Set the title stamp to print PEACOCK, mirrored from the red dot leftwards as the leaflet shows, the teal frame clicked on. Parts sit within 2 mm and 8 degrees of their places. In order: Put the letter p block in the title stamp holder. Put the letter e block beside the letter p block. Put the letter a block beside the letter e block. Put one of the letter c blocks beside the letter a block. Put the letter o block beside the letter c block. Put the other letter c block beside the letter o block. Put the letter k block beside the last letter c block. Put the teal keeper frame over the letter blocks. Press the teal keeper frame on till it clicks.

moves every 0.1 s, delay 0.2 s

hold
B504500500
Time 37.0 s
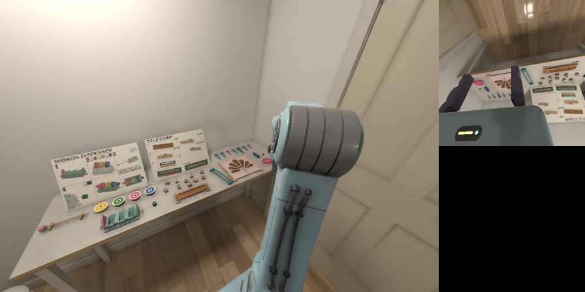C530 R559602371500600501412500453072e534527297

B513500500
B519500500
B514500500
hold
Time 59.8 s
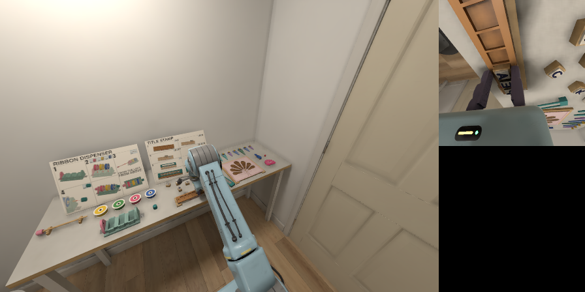C530 R464677414500600499453501588034e487576353

R500484505500519500500
R500490508500531500503
R500497511500541499500
R501500513501547499500
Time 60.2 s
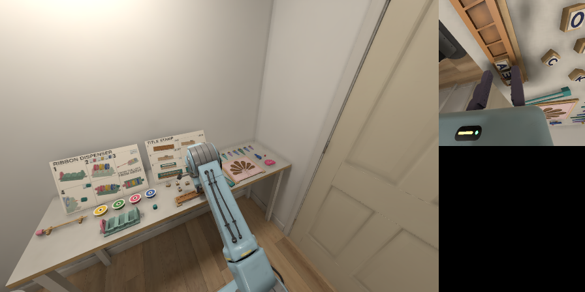C530 R464670415500600499467501594034e486573351

R501500513501549500500
R501500513501550500500e491513502
R501501513501550499500
R501501513501549500500
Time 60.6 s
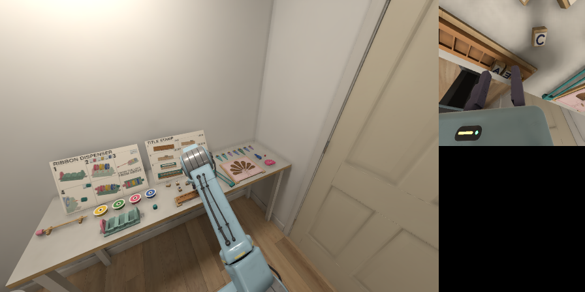C530 R465669420500600499534500594037e480578351

R501502513501550500500
R501503513500550500500
R500503512500549500500
R501503511501543500500
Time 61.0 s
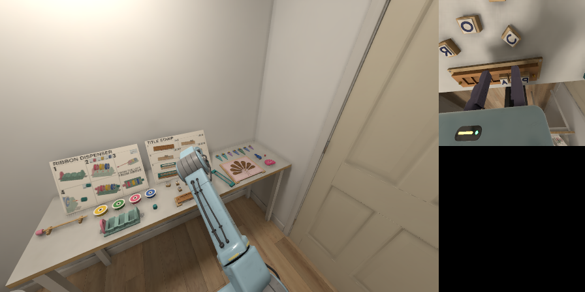C530 R465670426500600500589500545037e476585352

R501503509501535499500e487521500
R501502507501525499500e486521499
R499502505501517500500e490515499
R500500503500509501500e495509499
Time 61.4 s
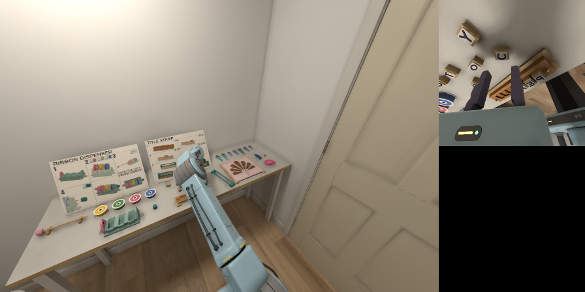C530 R465671430500600499598500482037e471594354

R501500501500504500500
hold
R500501500
hold
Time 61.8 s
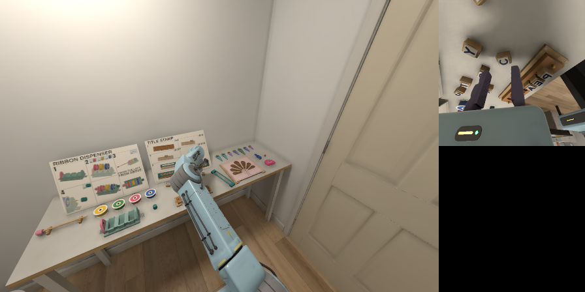C530 R466671432500600500594500466037e469598353

hold
R500504500e497505499
R500509500e495510499
R499514500e494514500
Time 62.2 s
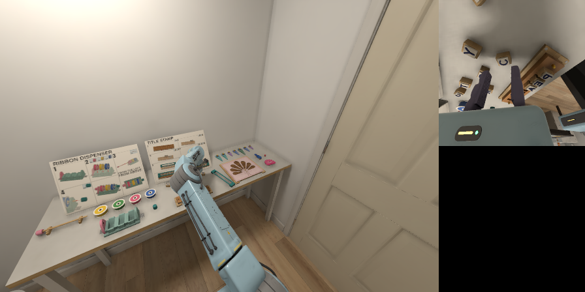C530 R466671432500600500594500466037e469599353

R500516500500499500500e494516500
R500515500e494516500
R500512500e496512500
R500507500e498506500
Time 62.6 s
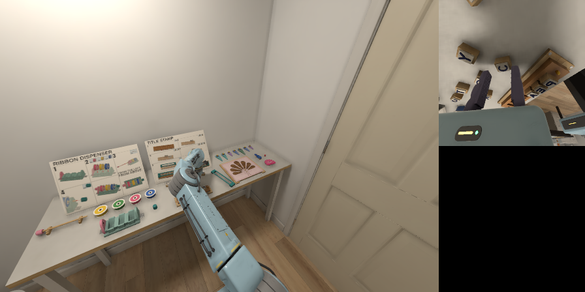C530 R465677432500600500594500466037e466604353

R499504500500500500485
hold
R499501500
hold
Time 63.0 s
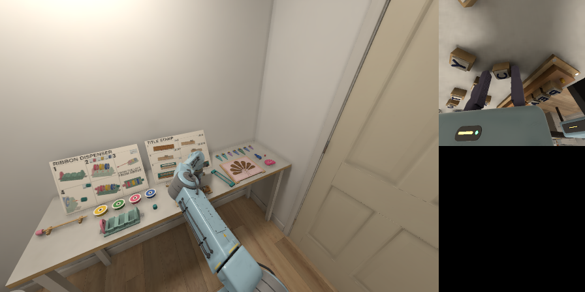C530 R465680432500600500594500467037e465608353

hold
hold
R499500500500500500494
hold
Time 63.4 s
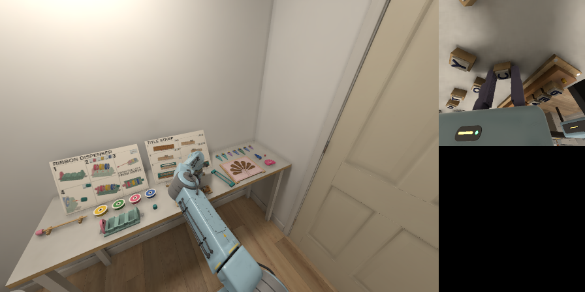C530 R465681432500600500594500467026e465608353

R500500500
hold
R500496501
R500489500
R500480499500497500500
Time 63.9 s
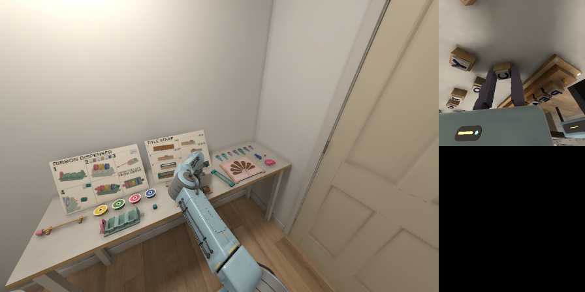C530 R465680432500600500594500467026e465608353

R499472497500491500500
R498473494500481500500
R498484490500471500500
R497494488499463500500
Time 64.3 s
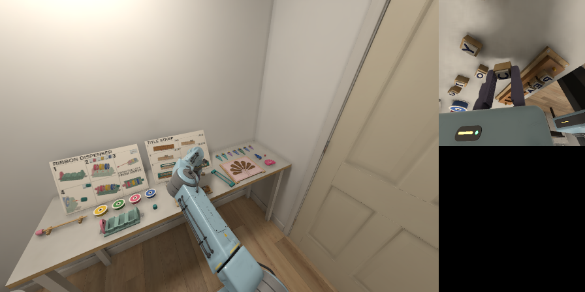C530 R465671431500600500597500476026e465603352

R497498487499459500500
R497499487500456500500
R496500487500456500500
R496501487499456500500
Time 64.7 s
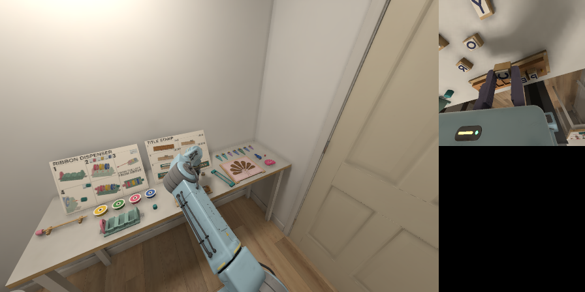C530 R463668426500600500594500533026e465593348

R497501486499457500500
R497501486499456500500
R496501486500456500500
R496501487500457500500
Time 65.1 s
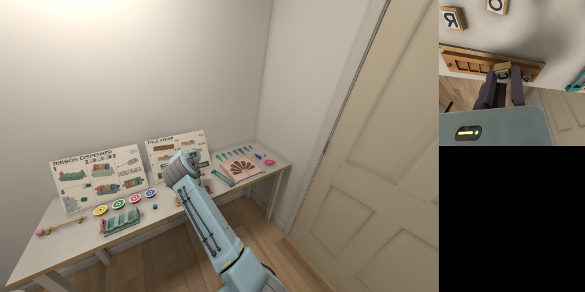C530 R462668420500600500554500584026e467585346

R496502486499457500500
R497503488499460500500
R497503489500465500500
R498502491500473500500
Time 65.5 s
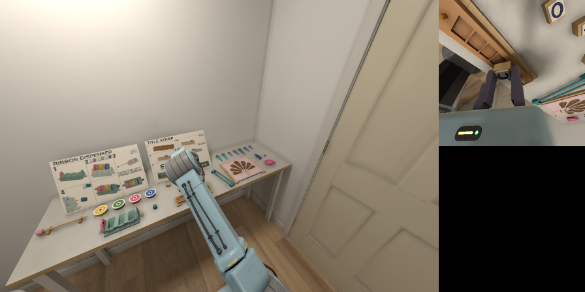C530 R460669414500600500491500600026e470578344

R498502494500481500500
R499502497499489500500
R500501499499495500500
R500500500500498500500
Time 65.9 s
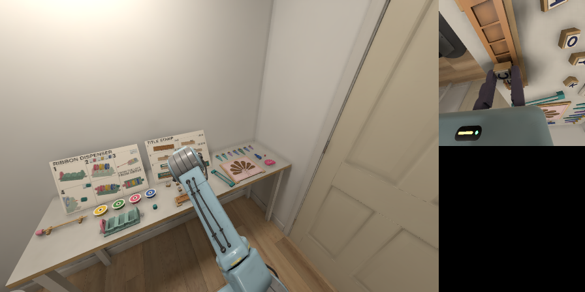C530 R459670411500600501455500589026e473574344

hold
hold
R500502500500501500500
R501505500
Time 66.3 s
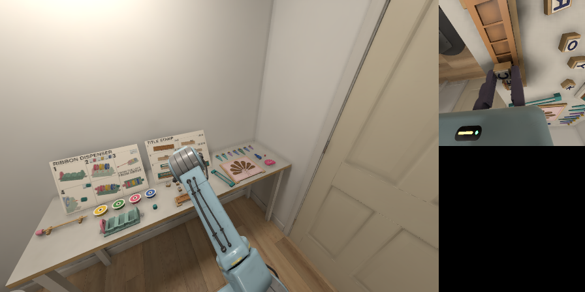C530 R459670410500600500453500588026e474574344

R500508500500501500500
R500509500
R500509500
R500507500
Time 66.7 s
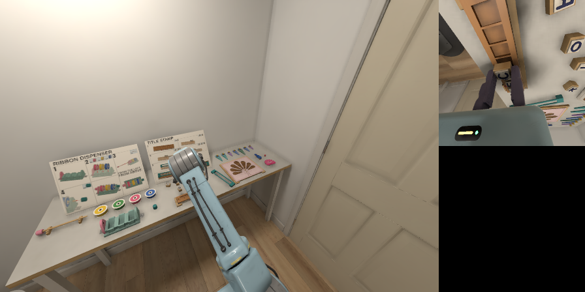C530 R459673410500600500454500589026e473575345

R500506500
R500505500
R500504500
R500503500
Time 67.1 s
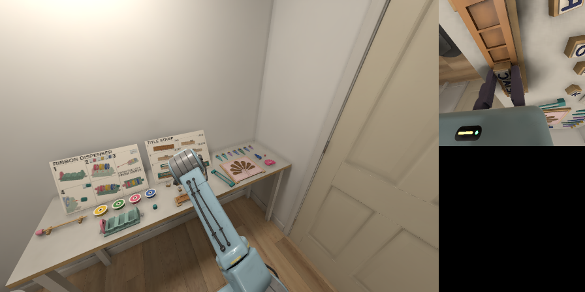C530 R459676410500600500454500589026e473577346

R500502500
hold
hold
R500500501500500500510
R499500501500500500508
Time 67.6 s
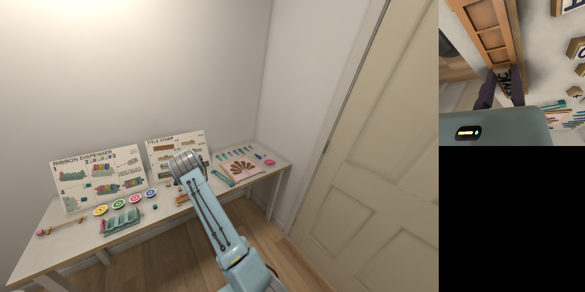C530 R459677410500600500454500589026e473578346

R499499501
R500497500
R500492500
R499487501500498500500
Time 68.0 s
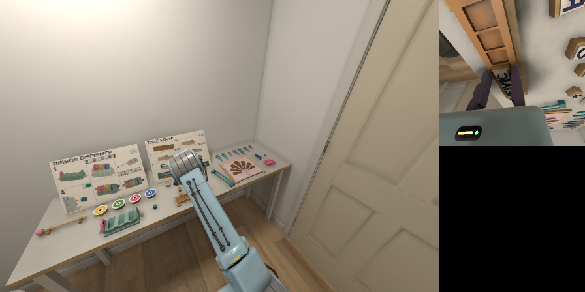C530 R459677411500600500454500589034e473578346

R496483504500491500500
R493483508500483500500
R489490513500471500503
R486498517500461500500
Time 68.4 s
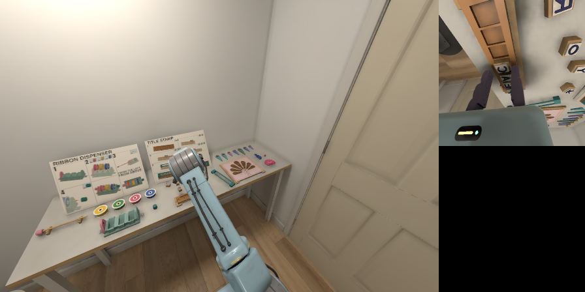C530 R458672411500600500449500586034e474576345

R484501520500457500500
R482501520500455500500
R481502520500454500500
R482503520500455500500
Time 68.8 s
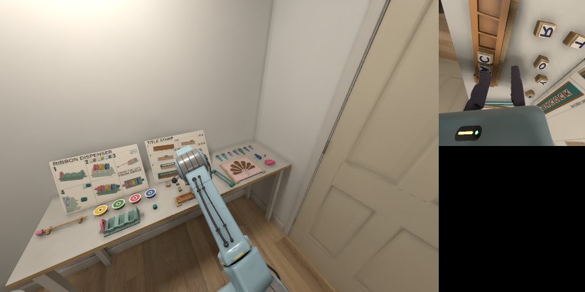C530 R453669418500600500412500548037e477580350

R485504517500460500500
R487504514500467500500
R491503510500477501500
R494503507500485501500
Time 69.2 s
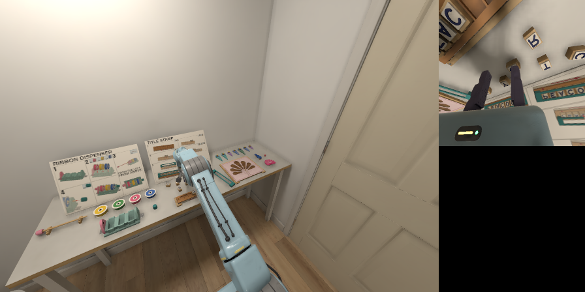C530 R445670427500600500401500484037e478592357

R497502504500491500500
R498501502
R499500500500499500500
hold
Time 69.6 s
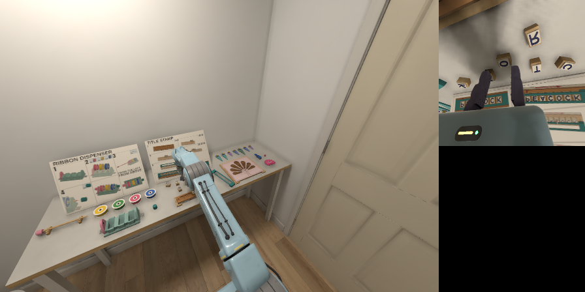C530 R442671430500600500409500459037e478600360

hold
hold
R500504501
R500509502500501500500
R500514502
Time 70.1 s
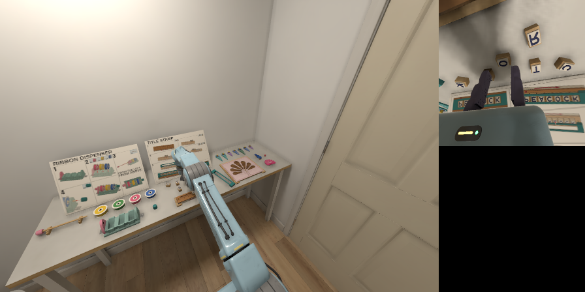C530 R442671430500600500409500458037e478600360

R500516501
R500515500
R501512500
R501507500
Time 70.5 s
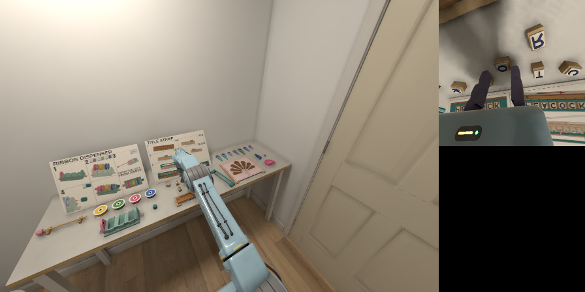C530 R442677431500600500409500458037e478604361

R501504500500500500485
hold
R501500501
R501500501
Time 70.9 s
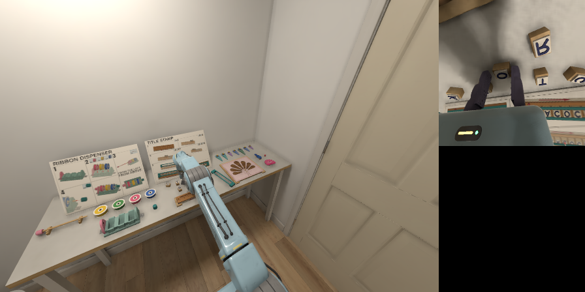C530 R442680431500600500409500458035e478606361

hold
R500500500500500500494
hold
R500498500
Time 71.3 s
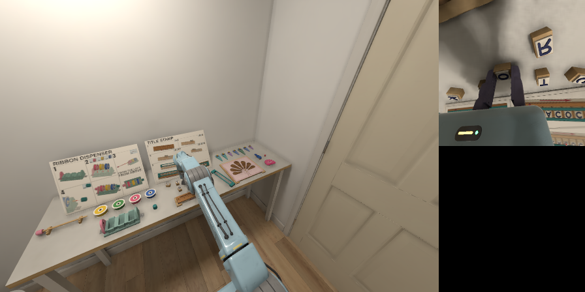C530 R443680431500600500409500458026e478606361

R500492500
R500485499500501500500
R502476496500507500500
R504472492500515500500
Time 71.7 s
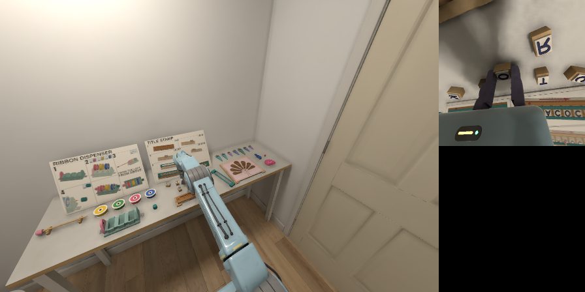C530 R443679431500600500409500458026e478605361

R507478486500526500500
R509489480500536500500
R511497477500542500500
R512499475500546500500
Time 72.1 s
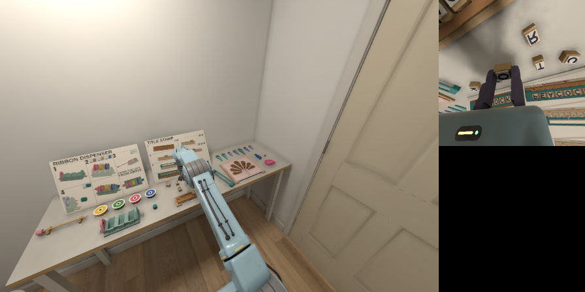C530 R444669427500600500402500480026e479593358

R513501474500547499500
R512502475500546499500
R511503478500541500500
R509504482500534500500
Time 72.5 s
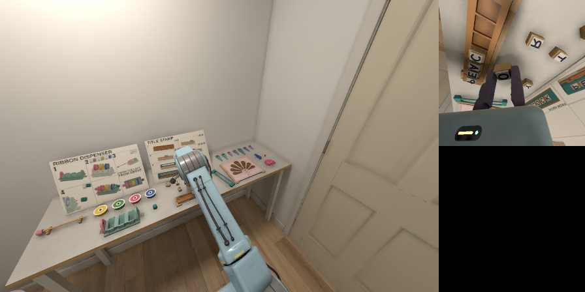C530 R449668417500600501411499546026e476579349

R506503487500524500500
R504503492499516500500
R503502496499509500500
R501501498500503500500
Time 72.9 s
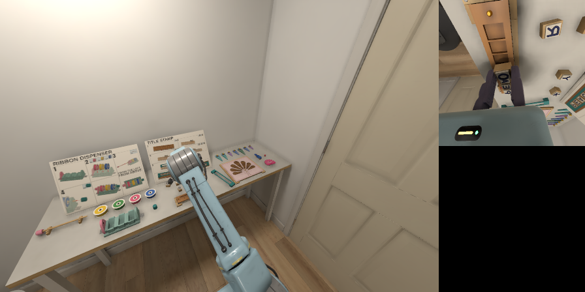C530 R453670409500600501445499584026e472574343

hold
R500500500500500500500
hold
R500500500
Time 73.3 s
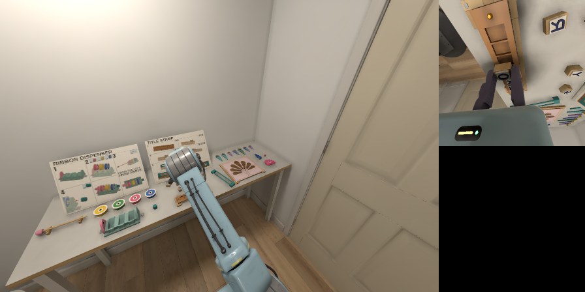C530 R454670407500600500452500588026e472574342

hold
R500502500500501500500
R499505500
R499508500
R500510500
R501509500
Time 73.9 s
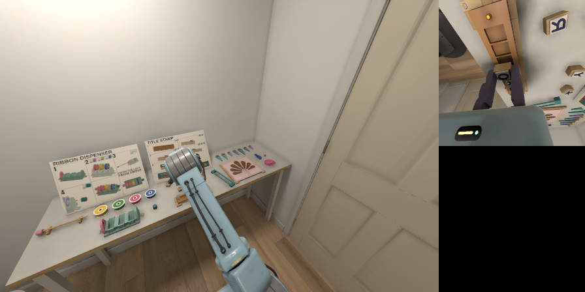C530 R454671407500600500453500588026e471574342

R500507500
R499506500
R500505500
R500504500
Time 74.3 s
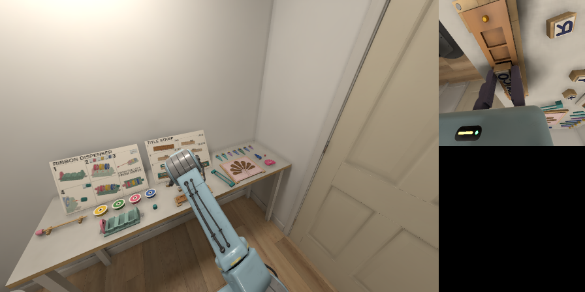C530 R454675407500600500453500588026e471576344

R500503500
R500502500499500500500
R500501500
hold
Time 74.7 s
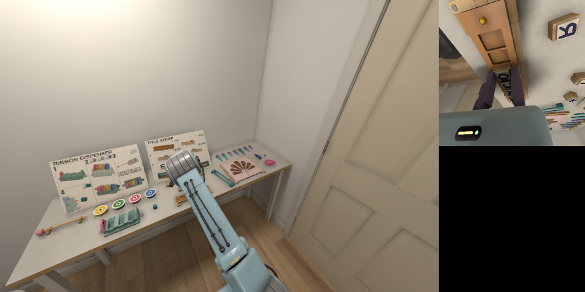C530 R454677408500600500453500588026e471578344

hold
R499500501500500500510
R499500501500500500508
R500499501
R500497500
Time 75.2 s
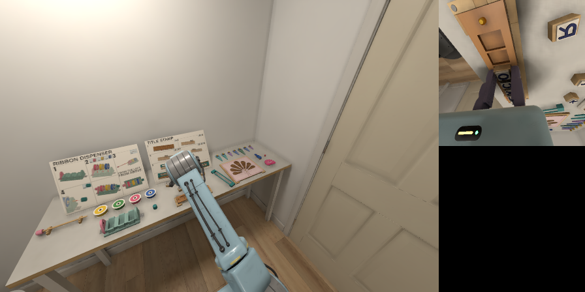C530 R453677408500600499453501588026e471578345

R500492500
R499487501501503500504
R494483503501510500500
R488482506501519501500
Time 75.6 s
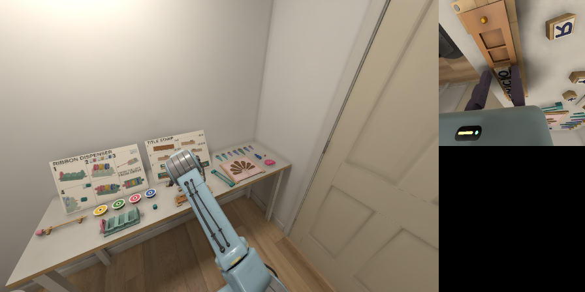C530 R453675408500600499454500589035e471577344

R481488510502531501500
R476496513503541501500
R471501514504546502500
R471501516504549503500
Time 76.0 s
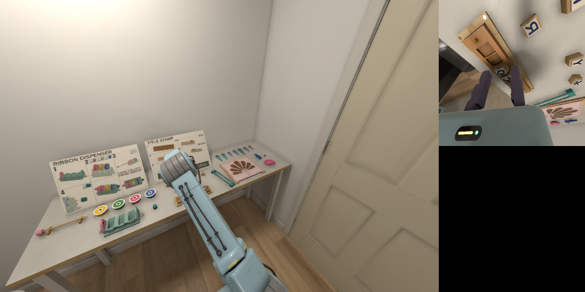C530 R447668411499600502489498599037e467577341

R472501515503548504500
R472502515503547504500
R472502515504547504500
R473503515504545505500
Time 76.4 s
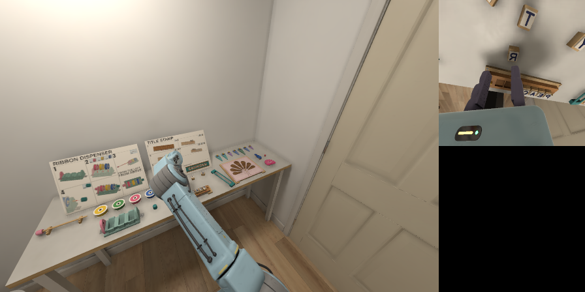C530 R435669418498600507558495581037e458589340

R475504513503541506500
R478504512502536506500
R484504509502528504500
R490503507502519503500
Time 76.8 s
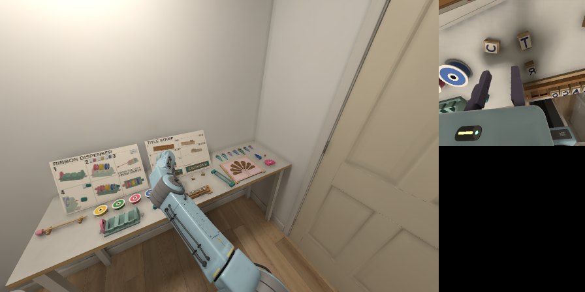C530 R423670423497599513596499530037e454603342

R494502504501511502500
R498501503501505501500
hold
R499499500
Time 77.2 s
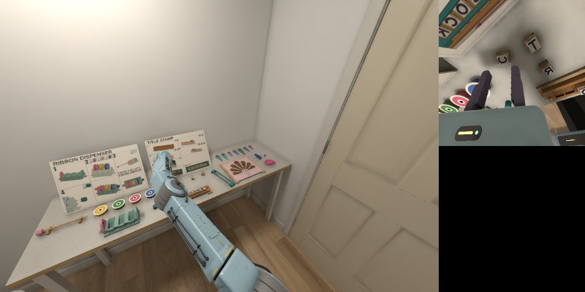C530 R419671426497599515600502504037e455611345

hold
hold
R500505501500501500500
R499510502
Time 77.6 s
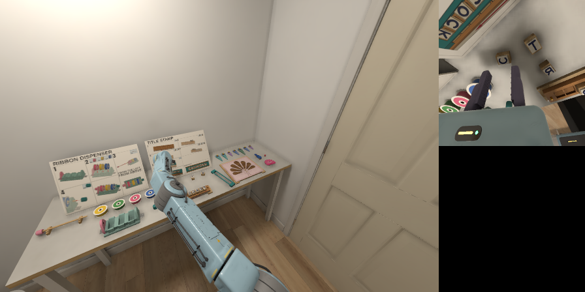C530 R419671426497599516600502504037e454611345

R499514502
R500516503
R500514503
R499512502e501515503
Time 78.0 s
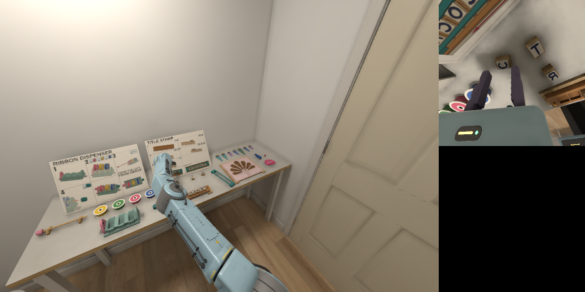C530 R418675427497599516600502503037e454615345

R499507501e500512501
R499505500500500500485e499508500
hold
R498500500
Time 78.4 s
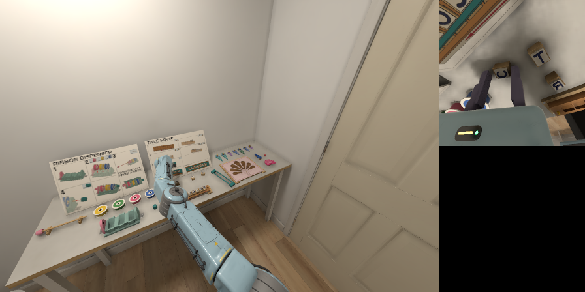C530 R418680427497599516600502503037e455622346

hold
hold
hold
R500500500500500501494
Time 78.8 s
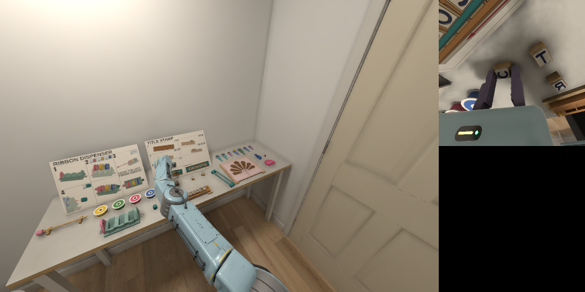C530 R418681427497599516600502503026e455623347

hold
R500500500500500500500
hold
hold
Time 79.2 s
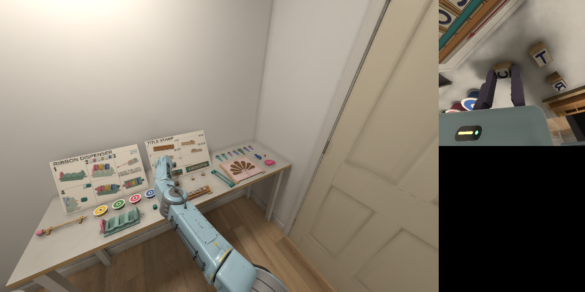C530 R418681427497599516600503503026e455623346

R500492500
R501484499500499500500
R503474497499494499500
R507471495498487498500
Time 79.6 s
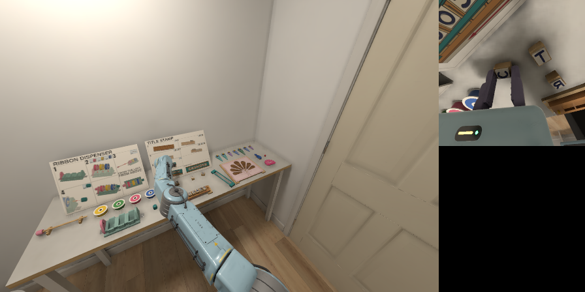C530 R418678427497599516600503503026e455622346

R513478491498477498500
R517489487497468498500
R519496485497463497500
R522499485497460498500e501470492
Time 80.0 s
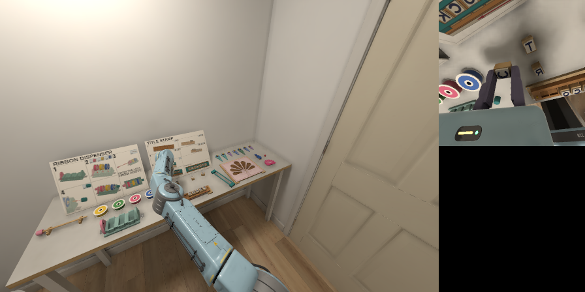C530 R422669424495599512596501529026e452612343

R522501484497458499500
R523501483497457499500
R524501483497457500500
R523501483498457501500
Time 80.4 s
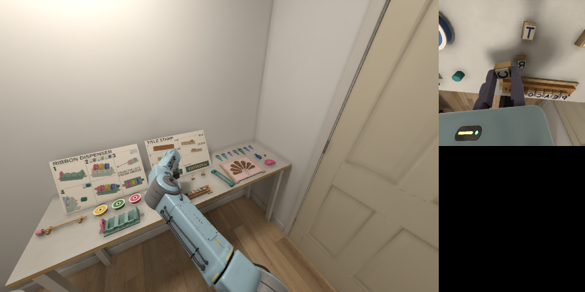C530 R431667418492600505561501579026e452599338

R523502484498457502500
R522503484498457503500
R521504486499461503500
R518504488499468503500
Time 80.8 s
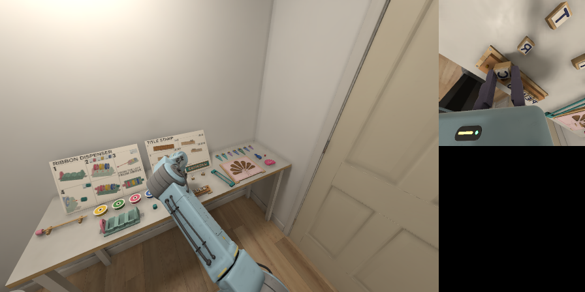C530 R441668410490599497501503600026e457586338

R513503491499476503500
R509502495500485502500
R505501496500492501500
R502501498500495500500
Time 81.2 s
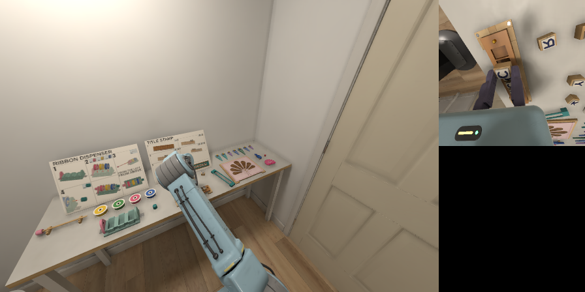C530 R447670405487599491458503591026e464579340

hold
hold
hold
R500502500
R500505501
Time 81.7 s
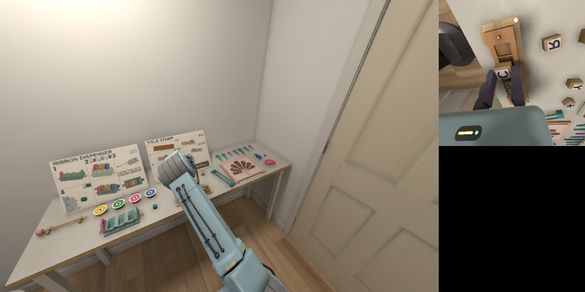C530 R449670405488599491453502588026e466578340

R500508501
R500509500
R500509500
R500507500
